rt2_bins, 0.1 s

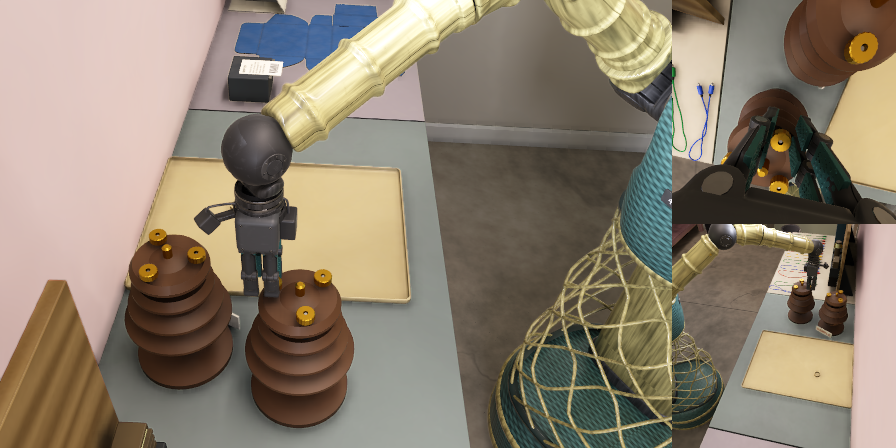R 949 -156 1065, 0 1 -100, -53 -85 -1, 26. Base. Camera 1189 421 1765, -39 -62 -69, -87 49 5

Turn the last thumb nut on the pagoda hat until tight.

0 126 126 128 128 128 82 218 128 128 128
